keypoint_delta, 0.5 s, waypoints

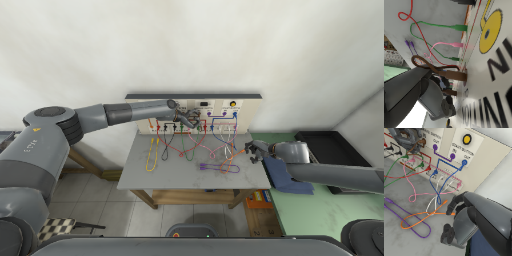R 290 581 319, -24 97 -9, -4 8 100, 11, tips 17 27 108, 26 65 109, 6 44 75, -13 40 66. L 44 502 532, 81 0 59, -31 -85 43, 12, tips 18 -26 108, 26 -66 109, 6 -44 77, -13 -40 67. Base. Head 0 49. Camera 699, 0 75 66, 100 0 0

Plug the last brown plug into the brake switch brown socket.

R423548484557505494517504489t500500500i500500500m500500500r500500500 L480471488503505496499497500t500500500i500499500m500500500r500500500 B500500500 E501500
